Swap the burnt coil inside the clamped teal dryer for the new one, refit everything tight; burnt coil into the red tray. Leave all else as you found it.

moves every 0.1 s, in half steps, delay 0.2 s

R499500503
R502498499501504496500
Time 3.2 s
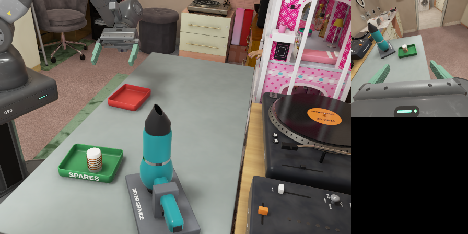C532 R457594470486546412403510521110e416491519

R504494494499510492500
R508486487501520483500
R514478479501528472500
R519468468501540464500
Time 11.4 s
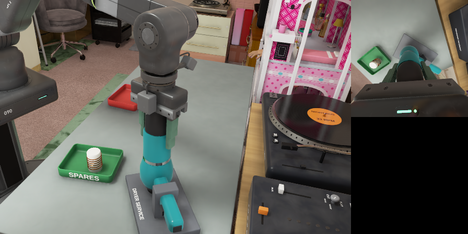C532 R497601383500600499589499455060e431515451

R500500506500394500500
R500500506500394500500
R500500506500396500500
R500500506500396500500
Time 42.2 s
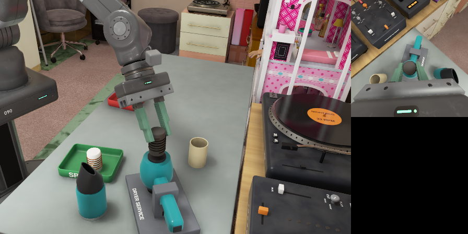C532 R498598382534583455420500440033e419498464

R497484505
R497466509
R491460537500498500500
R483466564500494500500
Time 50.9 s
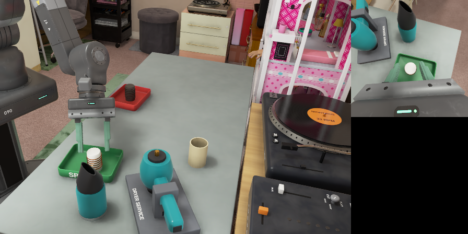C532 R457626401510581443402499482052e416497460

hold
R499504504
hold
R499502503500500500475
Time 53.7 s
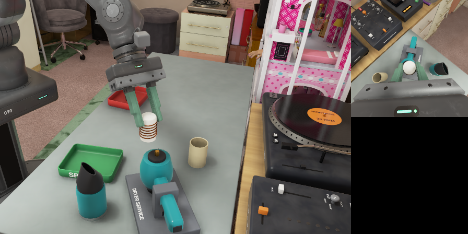C532 R496591383533582453418500442033e415494466

R503528501
R497514505499500498500
R497506505
hold
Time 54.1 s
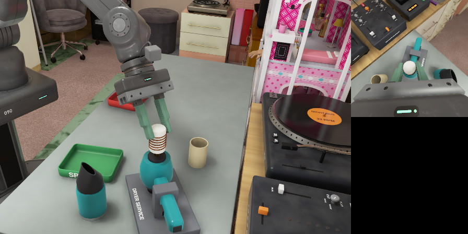C532 R498597382535581454420500440033e418497464

hold
R497506505
R497512505
R497514505
R497516505
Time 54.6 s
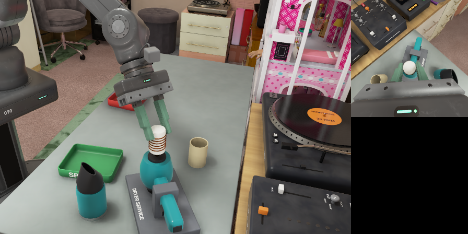C532 R498598382535581454420500440033e419498464

R497516505
R499516504
R499514504
R497522505
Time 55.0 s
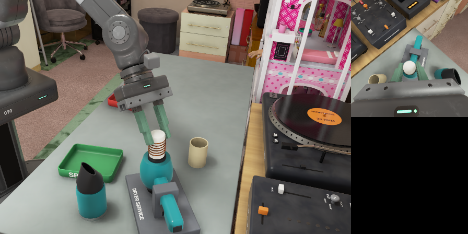C532 R498601382535581454420500440033e420499463

R497526505
R499528503
R497522505
R497514505
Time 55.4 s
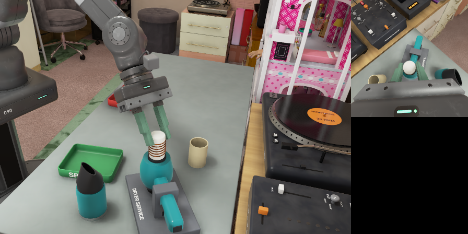C532 R498601382536581453420500440033e420499463

R497506505
R497500505
R497498505
hold
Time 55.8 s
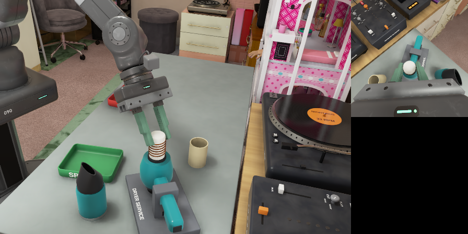C532 R498601382536581453420500440033e420499463

hold
R497498505501500502520
hold
hold
hold
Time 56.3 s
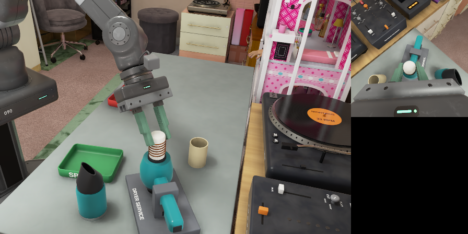C532 R498601382536581453420500440033e420499463

hold
R497502505
R499496504
R497480505
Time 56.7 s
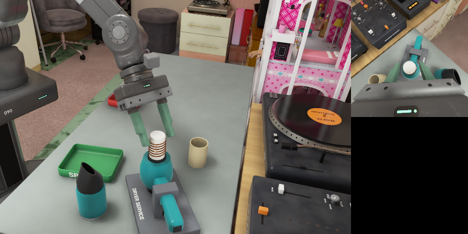C532 R498600382535581454420500440053e420498463

R501460510
R510440518500498500500
R528450535498494501505
R549486558497488499500
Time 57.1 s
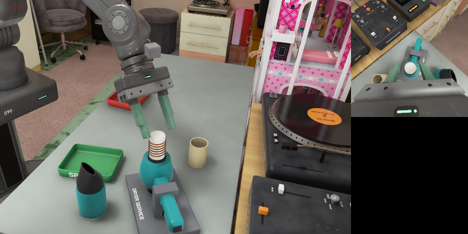C532 R499592383536581454421500439053e417495466

R562518572497486499508
R566532577497486499500
R563538576497484499504
R560546573497484497500
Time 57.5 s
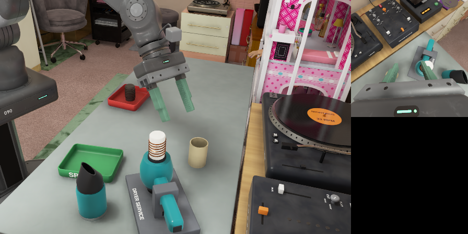C532 R512592397541580456427500432061e422497471

R551558563499488496500
R539574553499490498500
R525578538
R512572523500496500500
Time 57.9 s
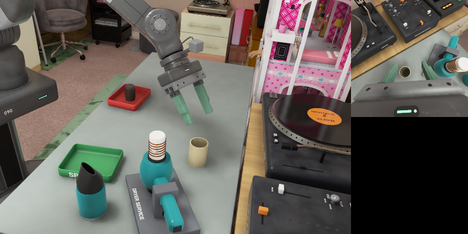C532 R523605410546579460434500425065e431504474

R502558512
R496540508
R496522506
R496510506
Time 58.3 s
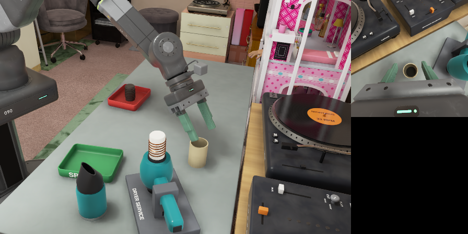C532 R526617412546579461436500424065e436510472

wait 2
R496504506
R496506506
R496520506
R494536506
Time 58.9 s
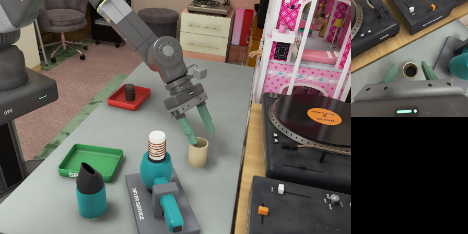C532 R526618412547579461436500423065e437510472

R494552506
R494558506
R493548504
R491534505
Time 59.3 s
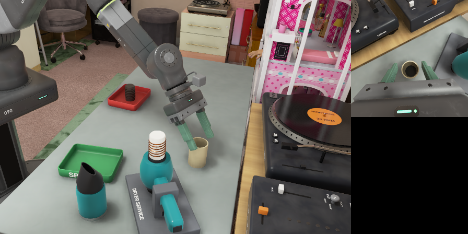C532 R526626412546579461436500424065e440515469

R492518507
hold
hold
R492506507500500500481
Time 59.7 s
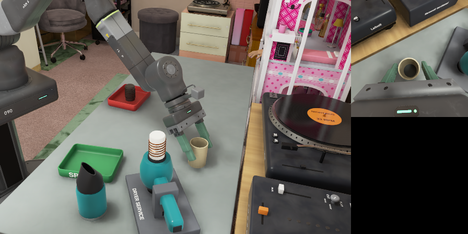C532 R525631412546579461435500424065e441518468

hold
hold
hold
hold
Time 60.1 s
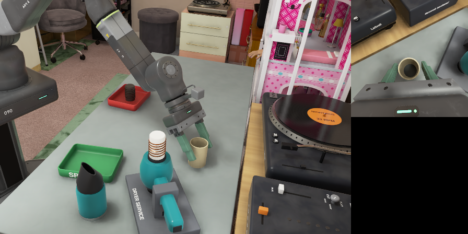C532 R525631412546580461436500424048e441518468

hold
R494488508
R494468506
R493440504
R492420501497502499500
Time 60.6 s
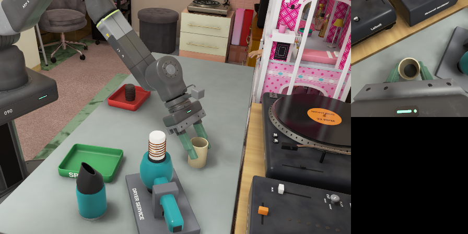C532 R526628412546580461436500423048e440515469

R485410494497504499500
R480408484498506501500
R472410472498508501500
R462414462500508500500
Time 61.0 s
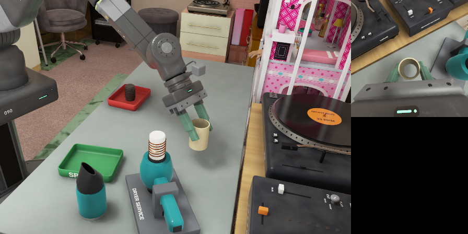C532 R524610410546579460434500425048e432505473

R452424451500510500500
R448432444498514501500
R443438437498516501500
R439444436500516500500
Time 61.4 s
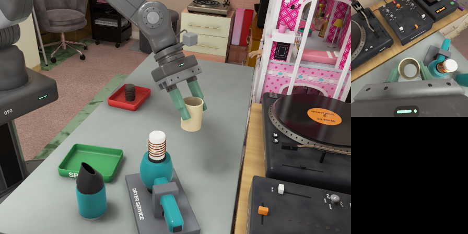C532 R515592400544579457429500429048e421496472

R436456433500516500500
R441472437498514501500
R462516462498508501500
R485558488498504501500
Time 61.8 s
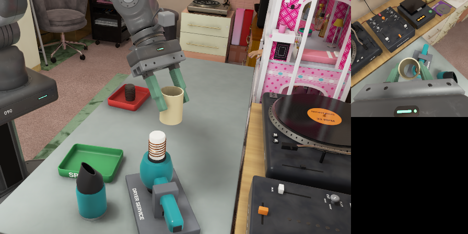C532 R502581385538579452422500438048e413492469

R496568501
R499556504
R497544505
R497544505
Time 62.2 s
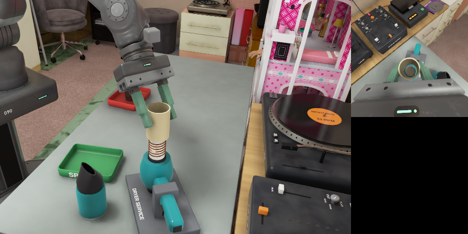C532 R498591381537579450420500440048e417496465

R497538505500500500500
R498530507
R498516507
hold
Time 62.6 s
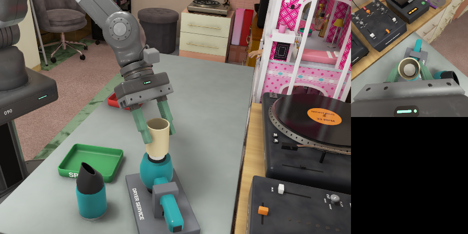C532 R498600381537579451420500440048e420499463

hold
R497506505
R498510507
R498512507
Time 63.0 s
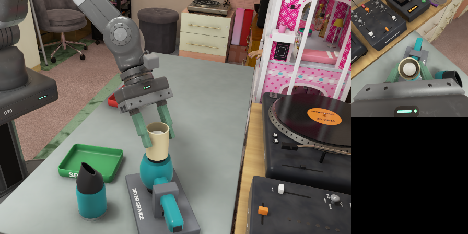C532 R498601381537579451420500440048e420499463

R497512505
R497512505
R497510505
hold
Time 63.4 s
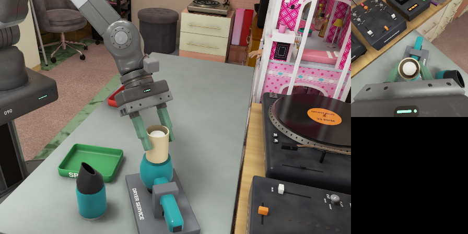C532 R498603381537579451420500440048e421500462

R497506505
hold
hold
R497502505
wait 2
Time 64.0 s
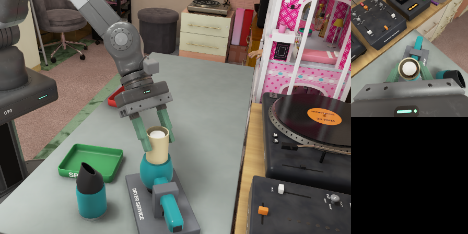C532 R498603381537579451420500440048e421500462

hold
R498502507500500500518
hold
hold
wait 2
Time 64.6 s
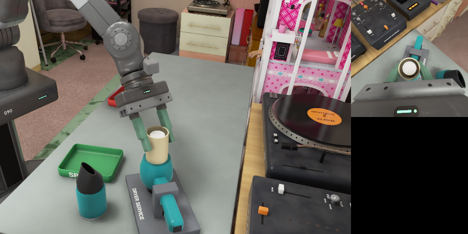C532 R498603381537579451420500440049e421500462

hold
R497498505
R497486505
R497466505
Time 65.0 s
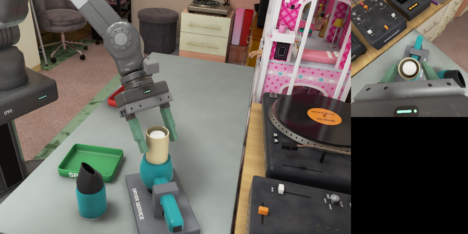C532 R498603381537579451420500440066e421500462

R497440503500502500500
R489430499503506501503
R470444493513512506500
R456466487520516510505
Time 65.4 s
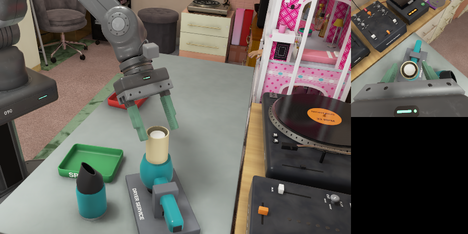C532 R497591381536579451419500441066e416495465

R448490484525518511500
R446508484525520511503
R446514484525520513500
R447514486527522512503
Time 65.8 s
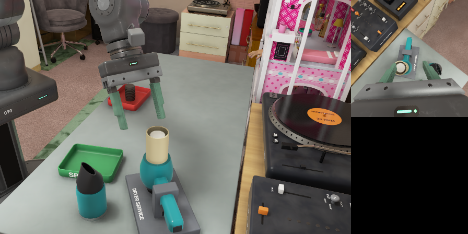C532 R487588377524589462412504453074e413494463

R446512484527522512500
R446514484525520511500
R447514486525520511500
R447518486525520513505
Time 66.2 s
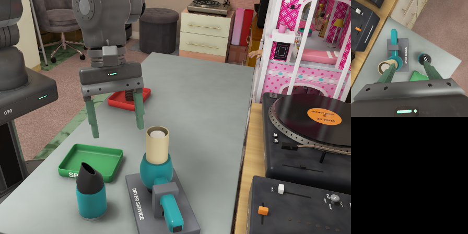C532 R475591373511597479405504468077e412497456

R449532485525520513500
R456544487520518510500
R470552493515512506500
R483550499508506504500
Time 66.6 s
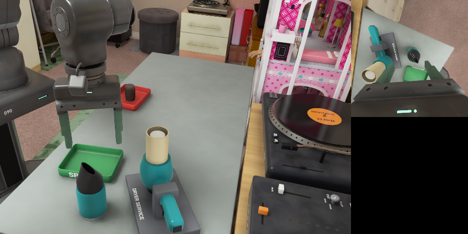C532 R464597369501600496401501483082e413502447

R492536503
R497522505
hold
hold
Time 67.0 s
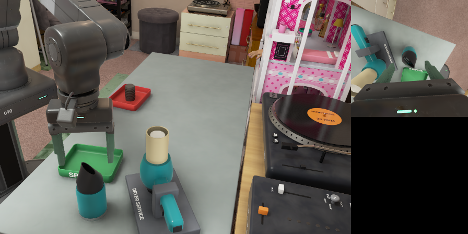C532 R462605368500600500401500485082e414506444

hold
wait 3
R501498502
hold
R499500504
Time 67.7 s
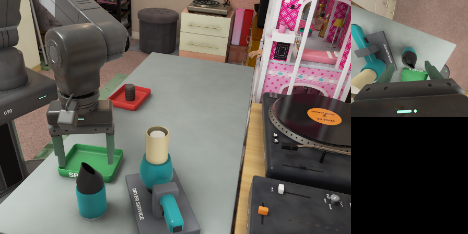C532 R462605368500600499401500485082e414506444

hold
R499502504
R499510504
R499524504
R499538504
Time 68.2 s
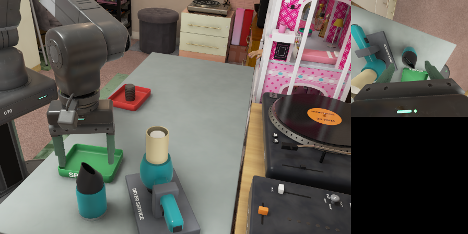C532 R462606368500600499401500485082e415506444

R499550504
R499556504
R499556504
R499554504
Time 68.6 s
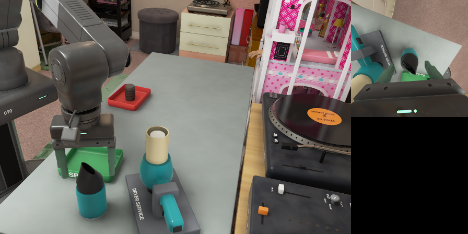C532 R462616368500600499401499485082e417510441

R499548504
R499536504
R499524504
R497512505
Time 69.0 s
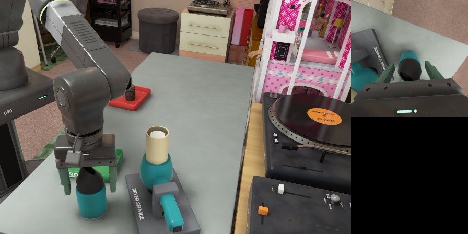C532 R462627369500600499401500485082e420514438

R499504504
hold
R499500503500500500471
R499500503
hold
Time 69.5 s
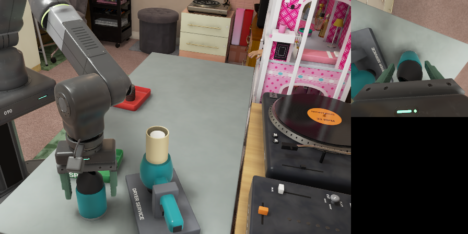C532 R462628369500600500401500485082e420515438

hold
hold
hold
hold
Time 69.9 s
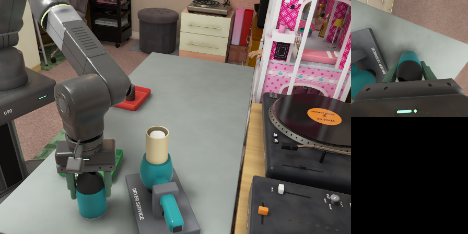C532 R462628369500600500401500485059e420515438

R499500504500500500494
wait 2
R499484503
R499464503
R499438504
R499420504
R502408506500502500500
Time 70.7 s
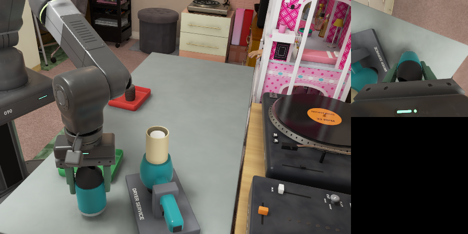C532 R462621369500600500401500485059e418512440

R508406506500506500500
R519408513500514500500
R529412518500522500500
R539422523500528500500
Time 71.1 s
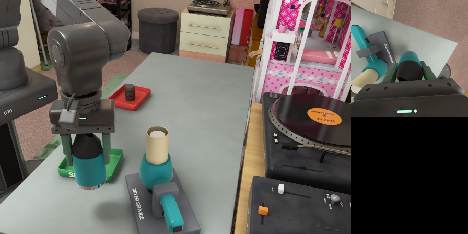C532 R464601369500600500400500491059e414505445

R546434525500532500500
R549448526500534500500
R549458526500536500500
R549468526500536500500
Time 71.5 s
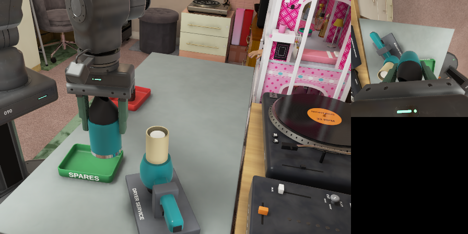C532 R474585374500600500401500514059e417503450

R549472526500536500500
R549472526500536500500
R549472526500536500500
R547480527500536500500
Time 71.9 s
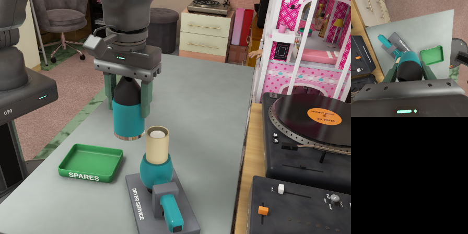C532 R485578378499600500409499541059e422506451

R545490527500534500500
R535514522499526498500
R522536516499516498500
R509536509500508500500
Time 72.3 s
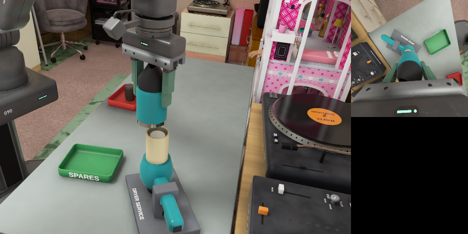C532 R495577383500600500422500562059e428511453

R502528506
hold
R497504505
hold
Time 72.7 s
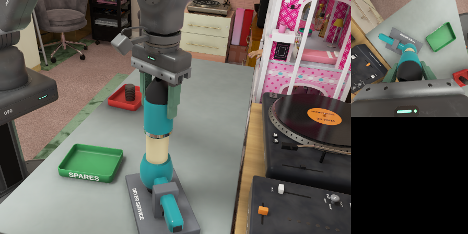C532 R497583383499600500424499565059e429513452

R497500505
hold
R499504504
R499510504
R499514504
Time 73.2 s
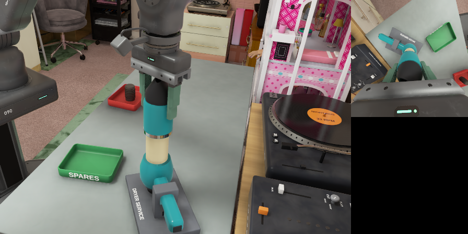C532 R497583383500600500424499565059e429513452

R497512505
R497508505
hold
hold
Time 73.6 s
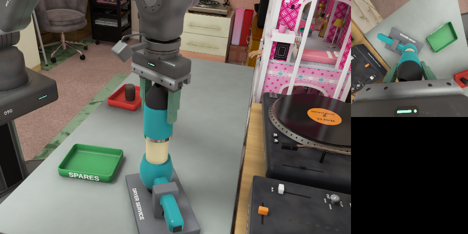C532 R497585383499600500424499565059e430513452

R498514507
R498530507
R499542504
R499548504
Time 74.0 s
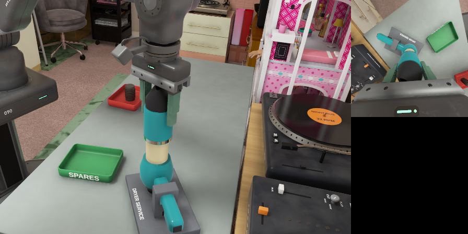C532 R497588384500600500424499565059e430513452

R497544505
R497534505
R499522504
R497516505
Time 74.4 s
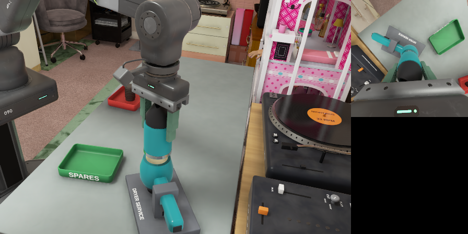C532 R497598383500600500424499565059e431515451

R497510505
hold
hold
R499506504500524500500
R501506504498550501500
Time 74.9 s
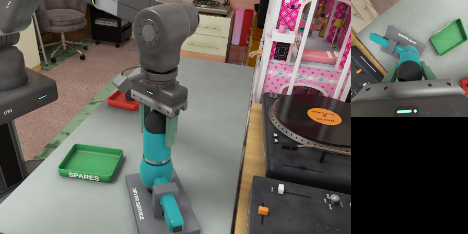C532 R497599383500600500424500565059e431516451

R501506504498574501500
R501506504498592501500
R501506504498600501500
R501506504500602500500
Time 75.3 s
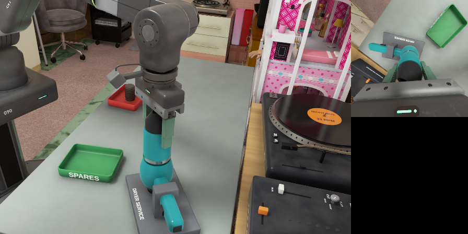C532 R497599383500600500458500591059e431516451

R501506504501602502500
R499506504501602502500
R499506504501602502500
R499506503501602502500
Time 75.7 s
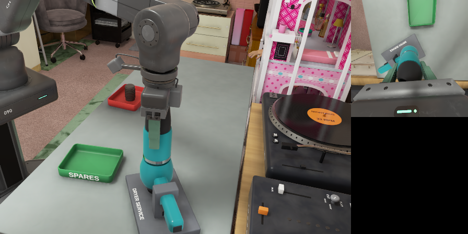C532 R497599383500600500532500595059e431516451

R499506503501602502500
R499506503501602502500
R499506504501602502500
R499506504501602502500
